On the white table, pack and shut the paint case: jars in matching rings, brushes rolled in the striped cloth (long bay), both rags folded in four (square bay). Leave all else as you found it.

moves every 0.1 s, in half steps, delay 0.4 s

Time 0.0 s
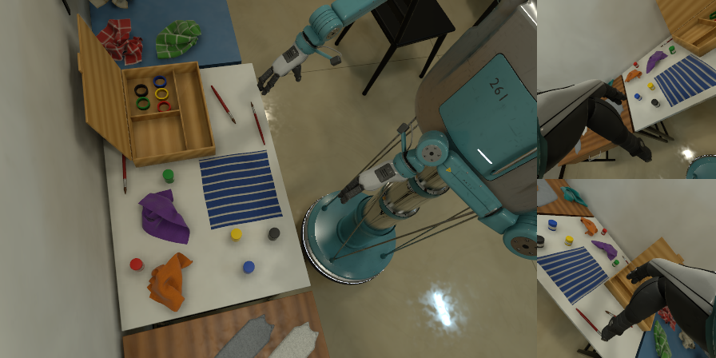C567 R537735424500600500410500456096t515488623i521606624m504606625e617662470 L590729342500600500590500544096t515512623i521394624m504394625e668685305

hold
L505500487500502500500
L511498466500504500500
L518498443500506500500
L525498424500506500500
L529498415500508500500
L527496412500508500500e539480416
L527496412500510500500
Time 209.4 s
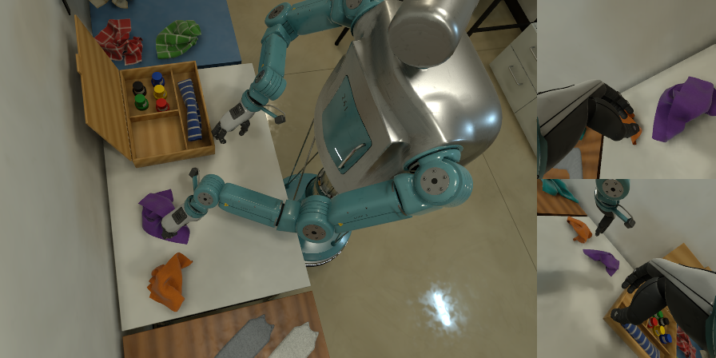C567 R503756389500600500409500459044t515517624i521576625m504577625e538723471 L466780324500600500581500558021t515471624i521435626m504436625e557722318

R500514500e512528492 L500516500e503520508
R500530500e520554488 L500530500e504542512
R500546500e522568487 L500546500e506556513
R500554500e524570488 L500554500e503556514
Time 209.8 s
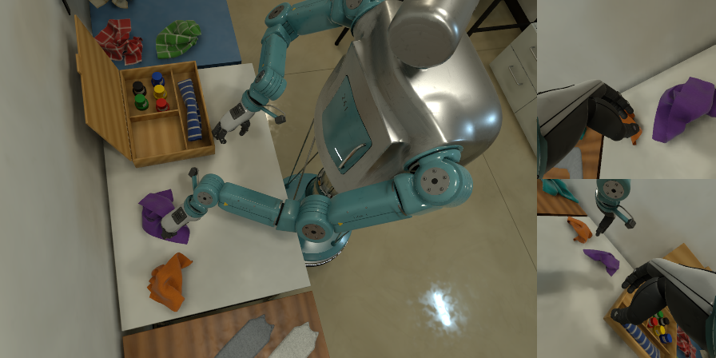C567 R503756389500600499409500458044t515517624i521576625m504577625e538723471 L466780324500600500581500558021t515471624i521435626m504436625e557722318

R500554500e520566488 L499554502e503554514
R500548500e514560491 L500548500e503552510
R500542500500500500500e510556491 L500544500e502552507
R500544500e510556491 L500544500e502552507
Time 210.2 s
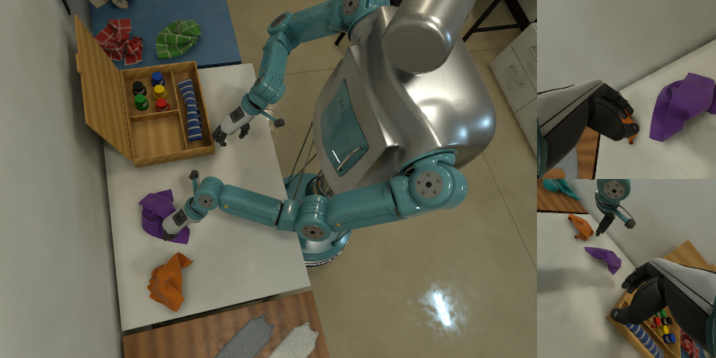C567 R503764389501600499409500458044t515517624i521576625m504577625e543736469 L466787324500600500581500558021t515471624i521435626m504436625e558732321

R500544500e510556491 L500544500e502552507
R500542500e511556489 L500540500e502552507
R500538500e511556487 L500538500e503552510
R500536500e512556485 L500536500e504552512
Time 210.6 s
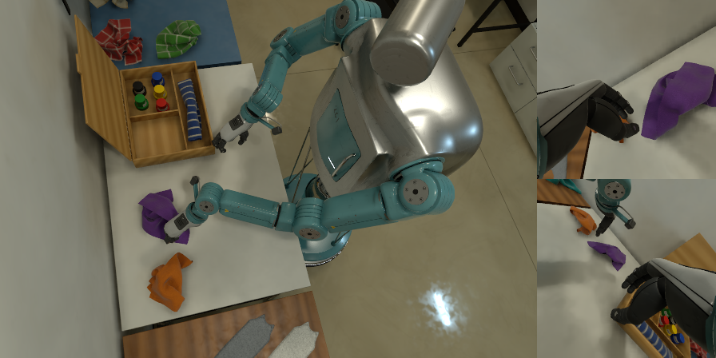C567 R503775389501600500409500458044t515517624i521576625m504577625e545748467 L466799324500600500581500558021t515471624i521435626m504436625e558743323

R500526500e511556483 L500526500e504552512
R500512500e511538483 Le502532511
hold
hold
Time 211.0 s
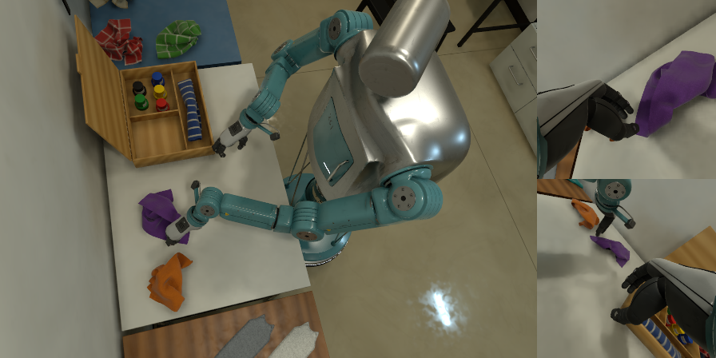C567 R503783389501600500409501458044t515517624i521576625m504577625e548760465 L466806324500600500581500558021t515471624i521435626m504436625e559754325

hold
R500502500
hold
L500504500
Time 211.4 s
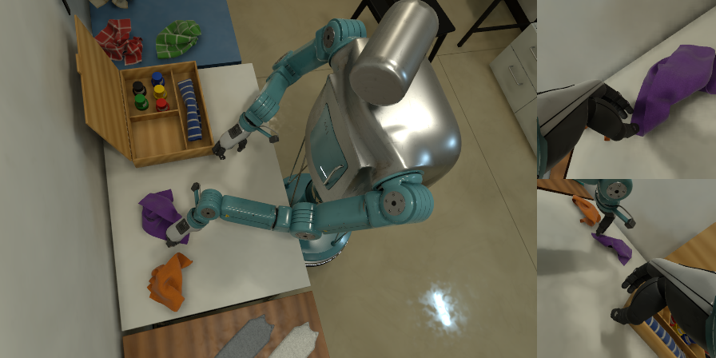C567 R503785389501600499409500458044t515517624i521576625m504577625e549765463 L466808324500600500581500558021t515471624i521435626m504436625e559758326

L501510498
L501518498e500500489
L501520496e499500485
L501516498e499500487
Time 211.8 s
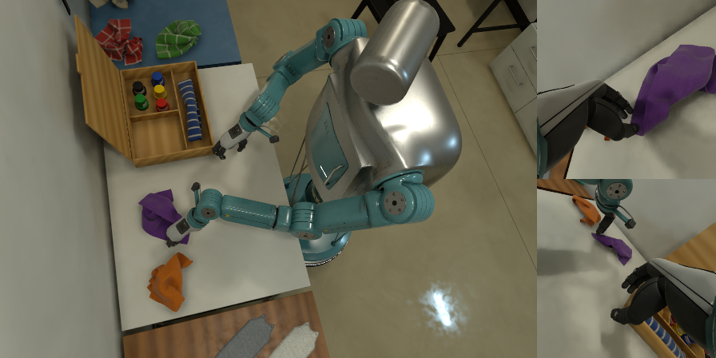C567 R503785389501600500409500458044t515517624i521576625m504577625e549765463 L466809324500600500581500558021t515471624i521435626m504436625e559758326

Le500500494
L500502500
hold
hold
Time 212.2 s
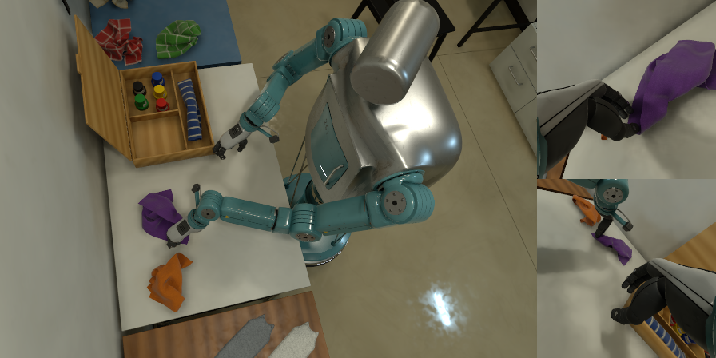C567 R503785389501600500409500458044t515517624i521576625m504577625e549765463 L467812323500600500581500558021t515471624i521435626m504436625e559758324

hold
L500504500
L500506500
L500506500
L500508500
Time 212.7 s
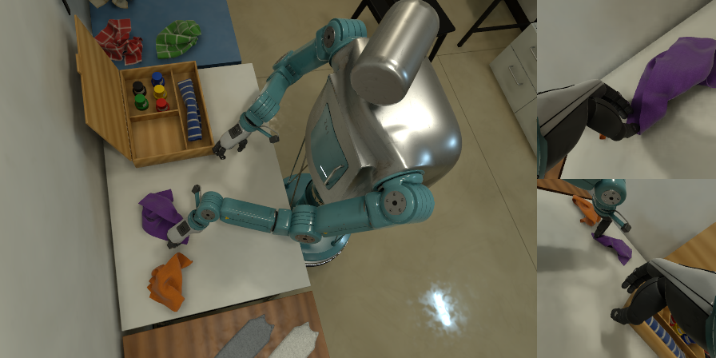C567 R503785389501600500409500458044t515517624i521576625m504577625e549765463 L467812323500600500581500558021t515471624i521435626m504436625e559758323

hold
Li500499500
hold
L502508501i500498500
hold
